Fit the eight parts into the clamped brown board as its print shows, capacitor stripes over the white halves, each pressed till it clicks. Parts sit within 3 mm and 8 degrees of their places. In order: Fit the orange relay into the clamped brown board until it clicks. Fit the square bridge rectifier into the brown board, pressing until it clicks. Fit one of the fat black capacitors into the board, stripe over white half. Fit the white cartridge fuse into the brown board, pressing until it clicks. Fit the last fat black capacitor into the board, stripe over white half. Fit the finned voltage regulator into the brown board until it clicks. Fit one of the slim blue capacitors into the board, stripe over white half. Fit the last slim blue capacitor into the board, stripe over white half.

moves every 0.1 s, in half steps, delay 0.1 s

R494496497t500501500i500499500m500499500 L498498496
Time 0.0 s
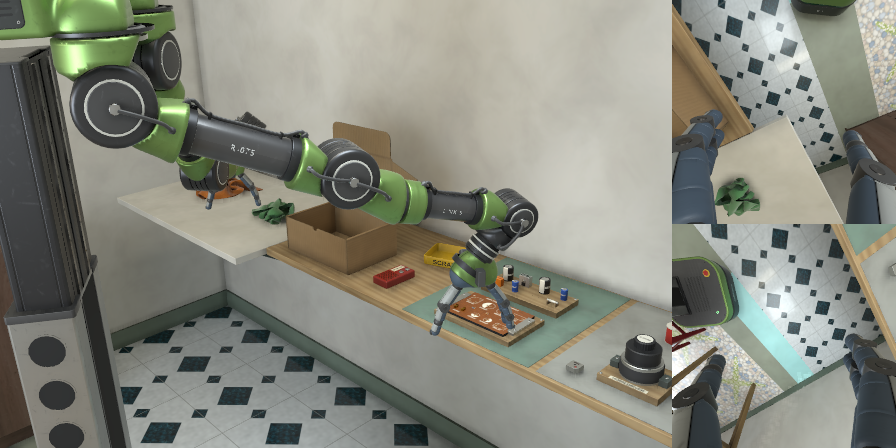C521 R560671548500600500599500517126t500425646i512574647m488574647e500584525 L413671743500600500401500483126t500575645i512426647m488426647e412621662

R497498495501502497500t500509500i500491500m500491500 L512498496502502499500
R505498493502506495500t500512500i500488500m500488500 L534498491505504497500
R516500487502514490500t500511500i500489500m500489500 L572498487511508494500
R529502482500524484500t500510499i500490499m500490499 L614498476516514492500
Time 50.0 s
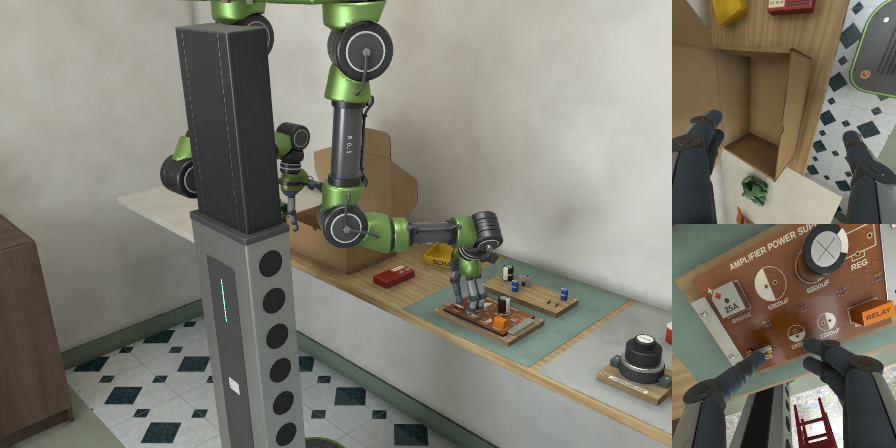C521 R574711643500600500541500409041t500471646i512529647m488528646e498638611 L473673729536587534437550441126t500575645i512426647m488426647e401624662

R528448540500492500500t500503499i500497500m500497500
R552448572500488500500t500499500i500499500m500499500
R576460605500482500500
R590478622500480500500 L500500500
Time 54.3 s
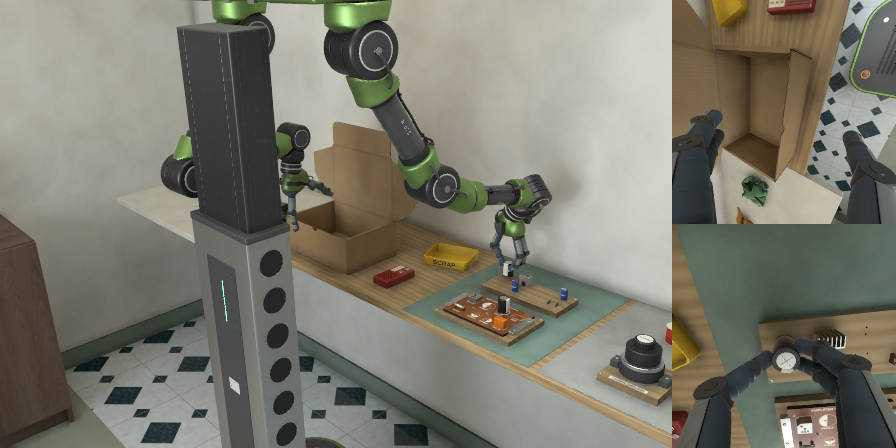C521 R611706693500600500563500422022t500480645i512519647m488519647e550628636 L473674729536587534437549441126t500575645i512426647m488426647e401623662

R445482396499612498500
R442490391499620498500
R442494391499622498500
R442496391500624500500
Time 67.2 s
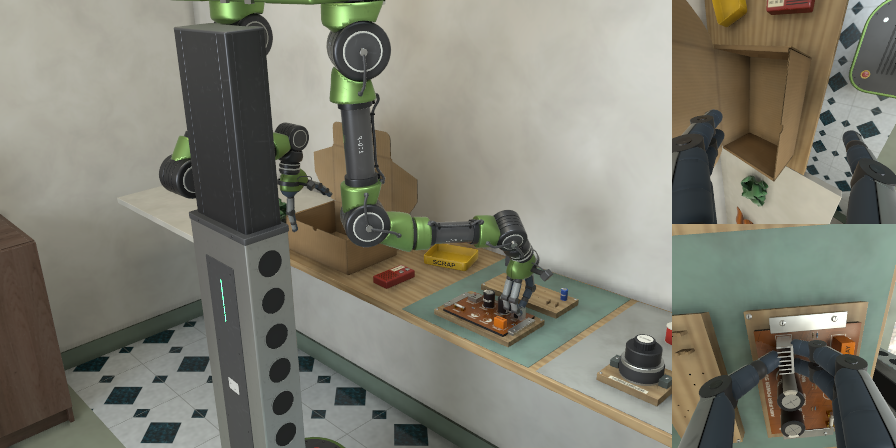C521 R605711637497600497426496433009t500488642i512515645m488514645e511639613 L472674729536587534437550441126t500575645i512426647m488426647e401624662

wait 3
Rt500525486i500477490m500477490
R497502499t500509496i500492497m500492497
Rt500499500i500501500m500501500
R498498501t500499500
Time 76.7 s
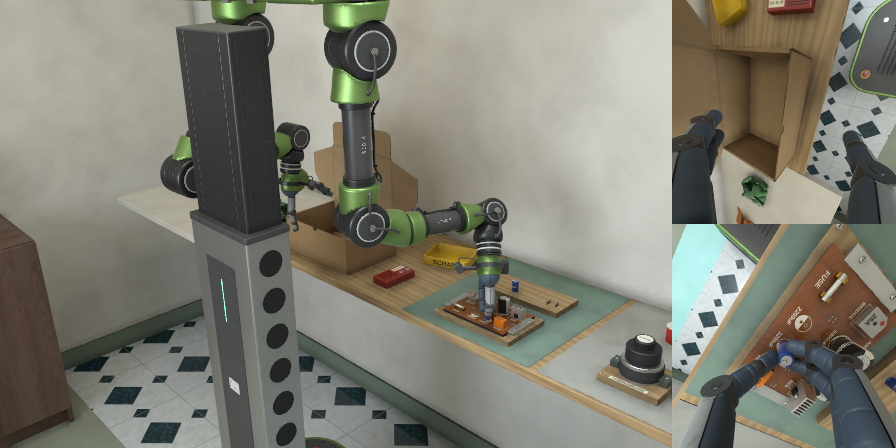C521 R585710634502600506510493599008t500487645i512512646m488512646e509639612 L473674729536587534437550441126t500575645i512426647m488426647e401623662

hold
hold
hold
R500508500t500516493i500487495m500486494
R500514500t500528484i500477489m500477488
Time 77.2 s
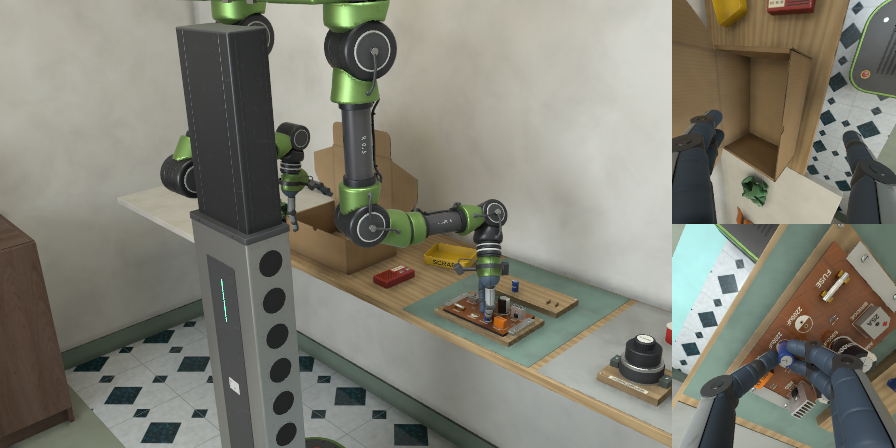C521 R585711634502600506510494599008t500487644i512511646m488512646e509639612 L473673729536587534437550441126t500575645i512426647m488426647e401623662

R498522501t500533478i500472485m500471484
R497530499
R498536501t500531480
R499538498t500531479m500473485
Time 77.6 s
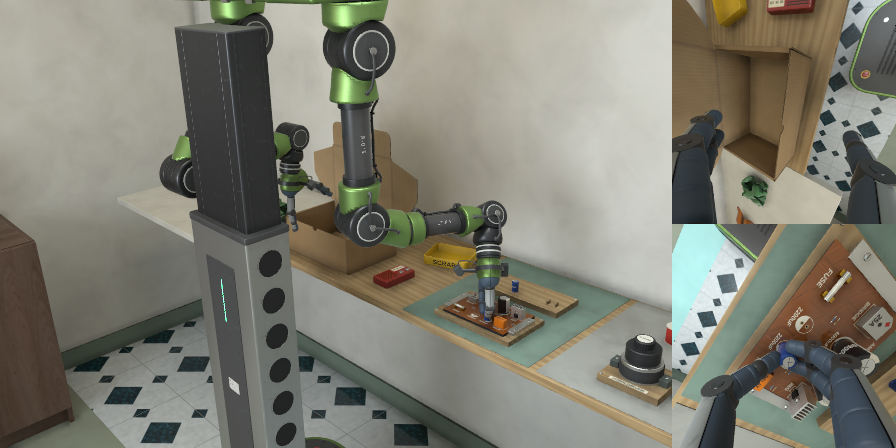C521 R585712633502600506510493599004t500489642i512510645m488511645e509639613 L472673729536587534437550441126t500575645i512426647m488426647e401623662

R500538500m500473486
R500534500
R501522502
R501510502
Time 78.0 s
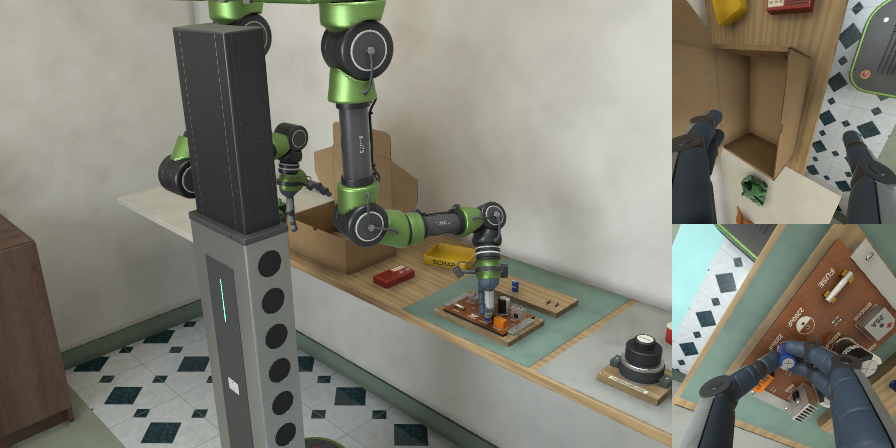C521 R585712633503600507509492599004t500489642i512510645m488511644e509639613 L472674729536587534437550441126t500575645i512426647m488426647e401623662

R501502502
R501496502
hold
hold
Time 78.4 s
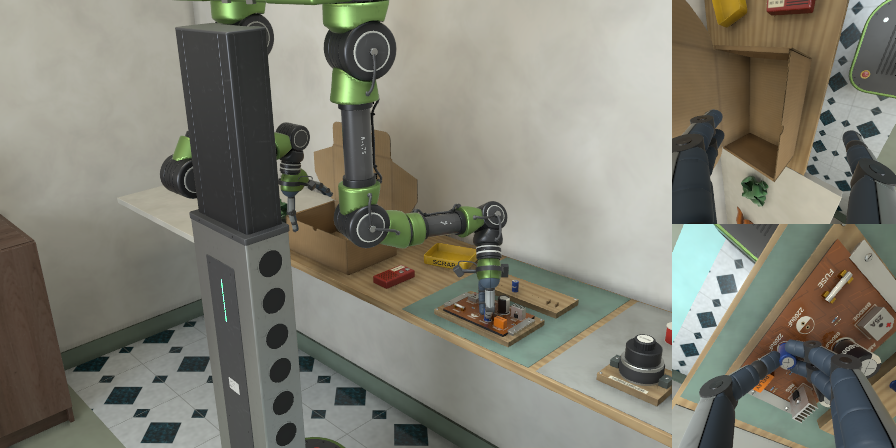C521 R585712633502600507510493599004t500489642i512510645m488511645e509639612 L473674729536587534437550441126t500575645i512426647m488426647e401624662

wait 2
Rt500525486i500480490m500479490
R501500502t500509496i500493497m500492497
Rt500499500i500501500m500501500
R500496500t500498500i500502500m500502500
R500478500
R503454505i500501500
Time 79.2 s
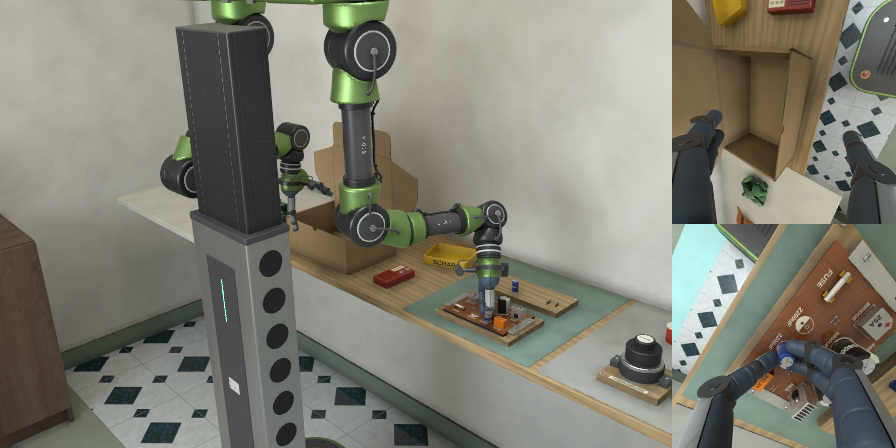C521 R585711634502600506510493599009t500486643i512511645m488513645e509639613 L473673729536587534437550441126t500575645i512426647m488426647e401623662

R522430533498494501500t500501499
R543422568497486499500
R567440605496478500500t500500501i500503500m500502500
R584464632496472500500t500497502i500504501m500503501
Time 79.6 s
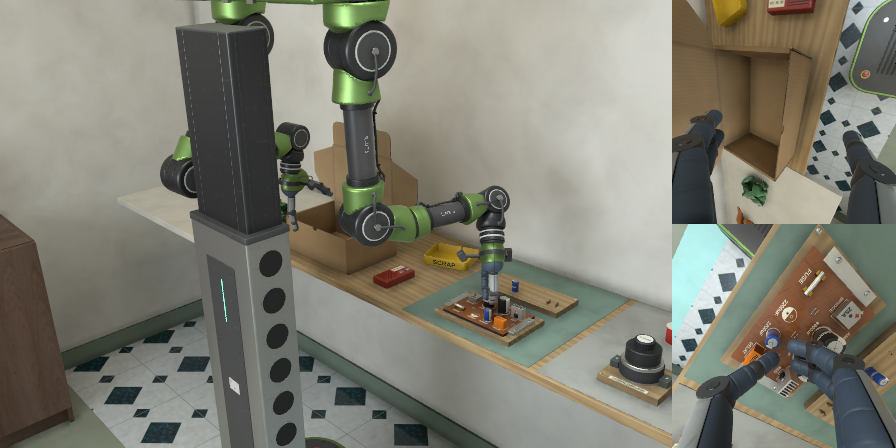C521 R590701641502600505504495600010t500486642i512513646m488514645e514639615 L473673729536587534437550441126t500575645i512426647m488426647e401623662

R594484647494470501500t500496502i500505501m500503501
R597496652492468502500t500496502m500503501
R590508644494470501500
R579522628494474501500t500498501
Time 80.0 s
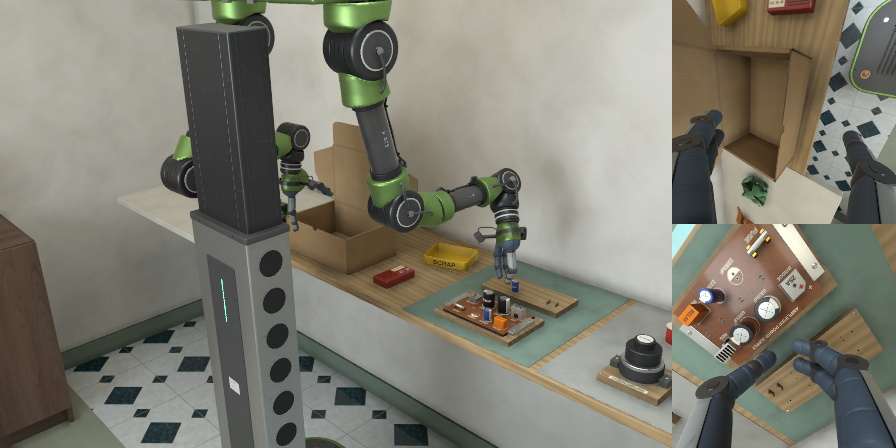C521 R603699660500600502490498599018t500482645i512517646m488517646e529637625 L473673729536587534437550441126t500575645i512426647m488426647e401623662

R554534589497482499500
R529540550
R509532518
R500518504
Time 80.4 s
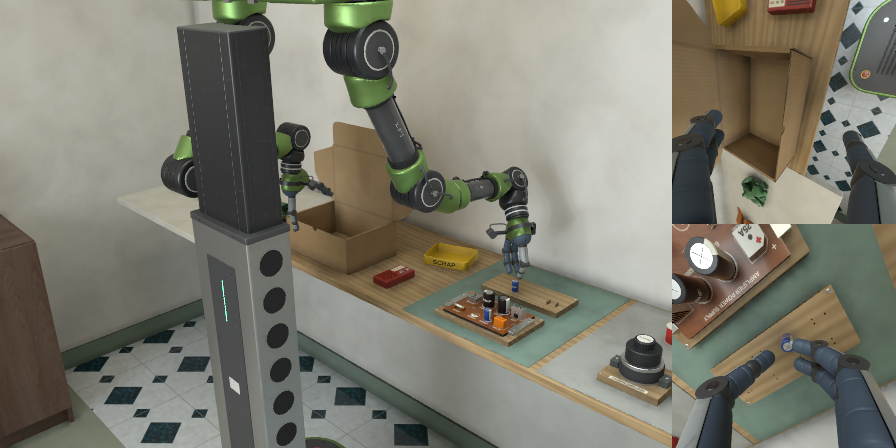C521 R612705674500600500480500598019t500481645i512517646m488518646e543630639 L473674729536587534437549441126t500575645i512426647m488426647e401623662

hold
hold
hold
R499514498
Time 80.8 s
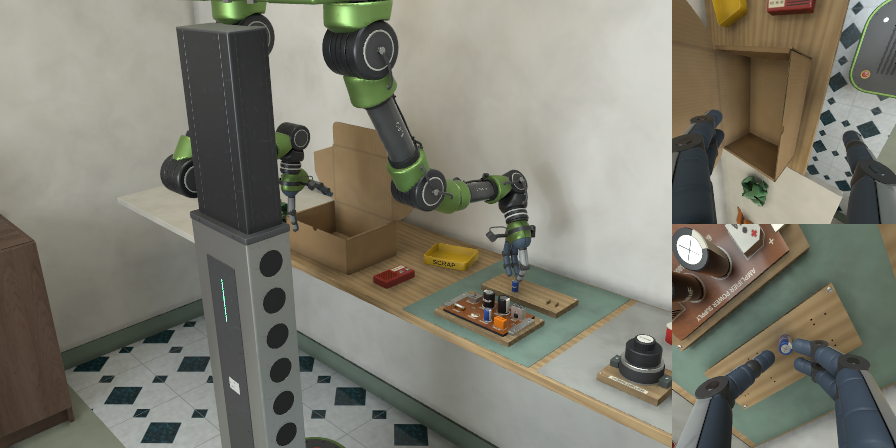C521 R612706674500600500480500598019t500481645i512517646m488518646e543630639 L473673729536587534437550441126t500575645i512426647m488426647e401623662

R499526498
R499534498
R499534498
R497524499
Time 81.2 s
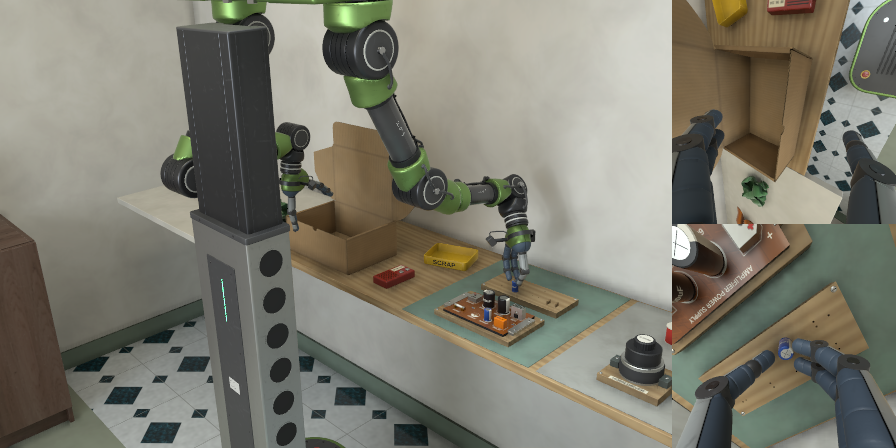C521 R612710674500600500480500598019t500481645i512517646m488518646e544629640 L473674729536587534437550441126t500575645i512426647m488426647e401623662

hold
hold
hold
hold
R499500498t500505500i500495500m500496500
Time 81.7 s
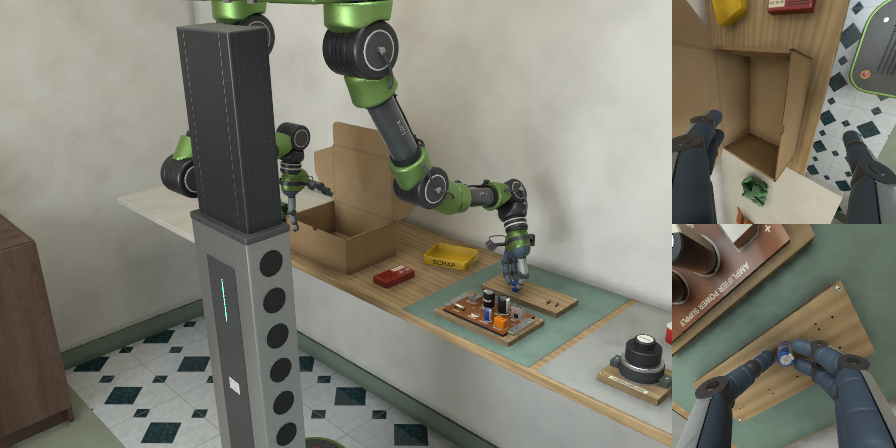C521 R612712674500600500480500598019t500481645i512517646m488518646e545629640 L473674729536587534437550441126t500575645i512426647m488426647e401623662

hold
Rt500505500
Rt500505500i500495500m500496500
Rt500500499i500499500m500496500
Rt500501500m500501500
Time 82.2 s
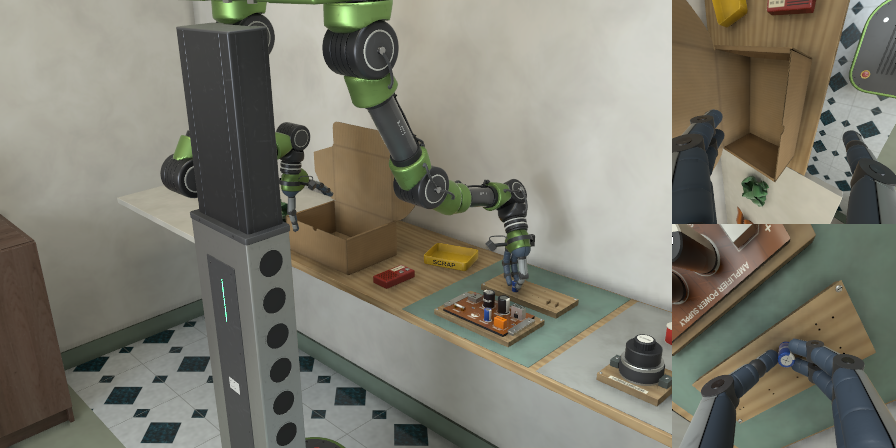C521 R612712674500600500480500598010t500486646i512513647m488514646e545629640 L473674729536587534437550441126t500575645i512426647m488426647e401623662

Rt500505498i500497498m500498499
Rt500509497i500494498m500496498
R499488498
R499468498500498500500i500494498m500495498
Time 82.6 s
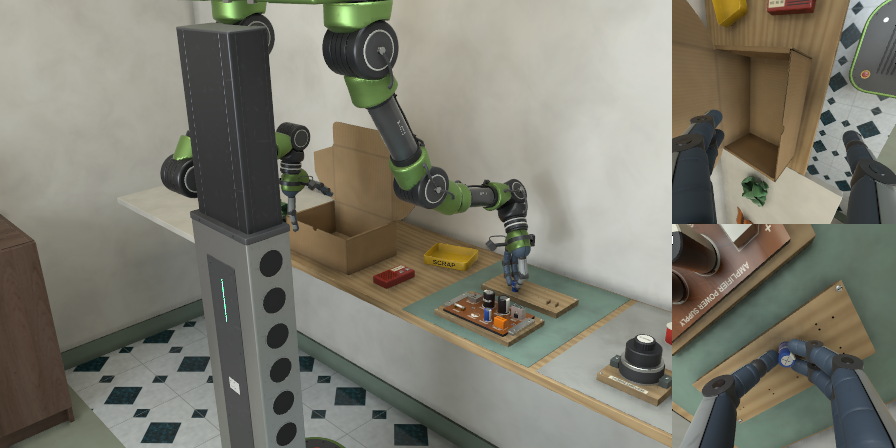C521 R612712674500600500480500598009t500487645i512513646m488514646e545629640 L473674729536587534437550441126t500575645i512426647m488426647e401623662

R491440491500488500500
R476412476501468502500
R457406457501442502500m500495498
R437424436501418502500t500507497i500493497m500494498
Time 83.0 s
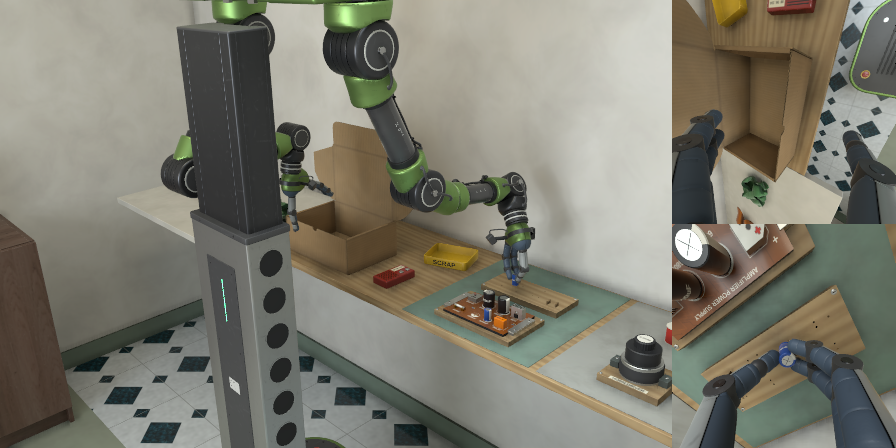C521 R611706674500600500475500597009t500488645i512513647m488514646e541631638 L473674729536587534437549441126t500575645i512426647m488426647e401623662

R425450422500400500500t500508497i500492497m500493498
R418472414500390500500
R417486413500386500500
R418494414500386500500
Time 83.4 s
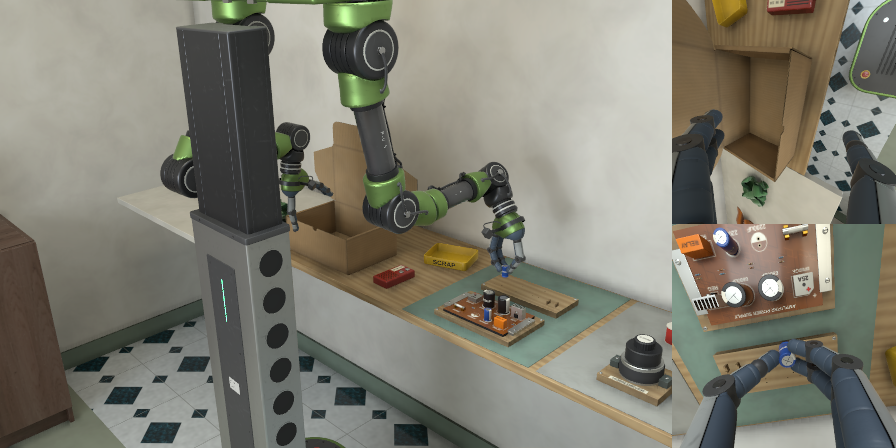C521 R601696664499600501435499576008t500488645i512512646m488513646e523638623 L473674729536587534437550441126t500575645i512426647m488426647e401623662

R420498413502386499500
R420502413502386499500
R424520420502394499500
R435546433499408498500
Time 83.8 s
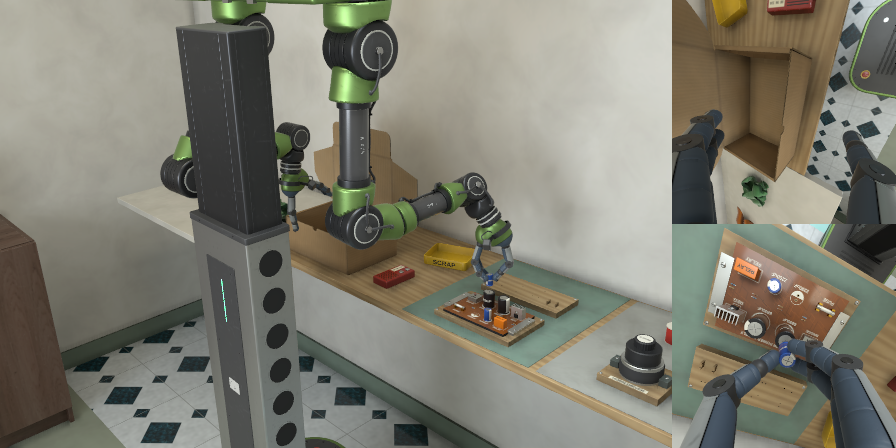C521 R589696651497600501403497525008t500488645i512512646m488513646e502639607 L473674729536587534437550441126t500575645i512426647m488426647e401623662

R453564450499432498500
R472566469499458498500
R487552484
R494534494
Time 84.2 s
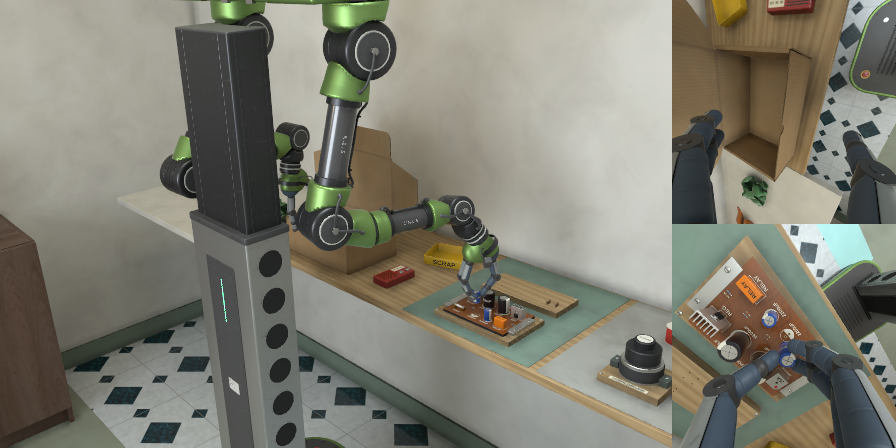C521 R580703642498600500401498484008t500488645i512512646m488513646e488636602 L473673729536587534437550441126t500575645i512426647m488426647e401623662

hold
hold
hold
hold
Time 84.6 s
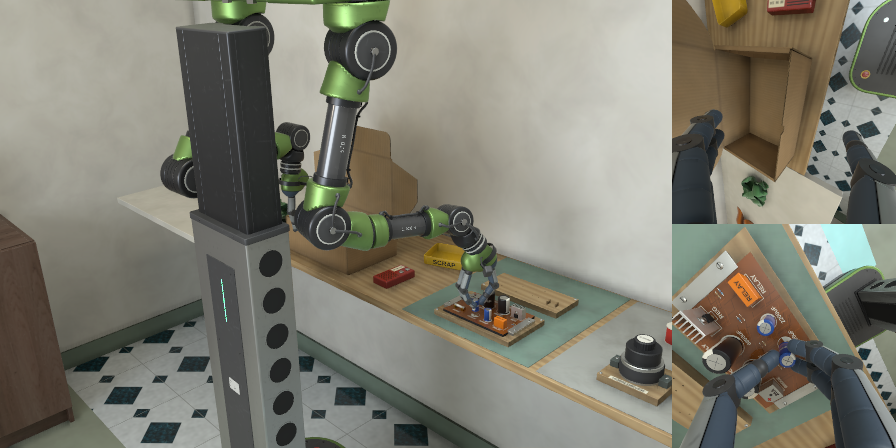C521 R580708641498600500402498480008t500488645i512512646m488513646e487636602 L473674729536587534437550441126t500575645i512426647m488426647e401623662

R500504500502504504500
R502508499501506506500
R502512499501506506500
R502514499
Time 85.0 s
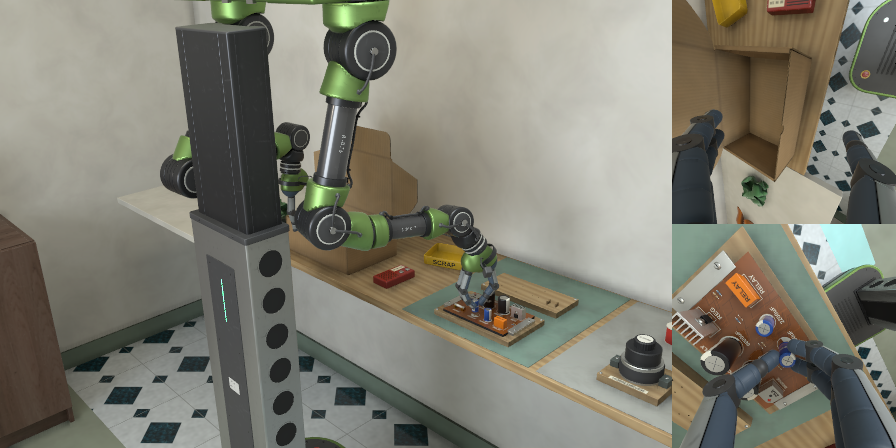C521 R580708641497600500402497481008t500488645i512512646m488513646e488636603 L473673729536587534437550441126t500575645i512426647m488426647e401623662

hold
R500508500
hold
hold
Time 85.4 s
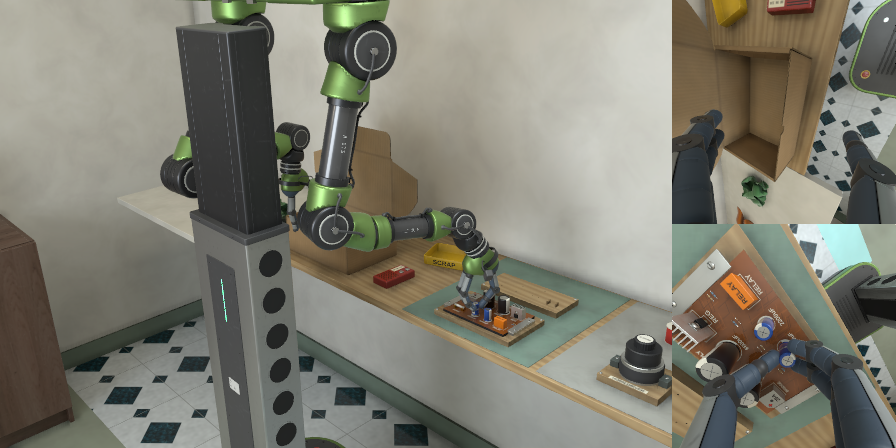C521 R580710641495600500402495483008t500488645i512512646m488513646e489636603 L473673729536587534437550441126t500575645i512426647m488426647e401623662

hold
R500500500
hold
hold
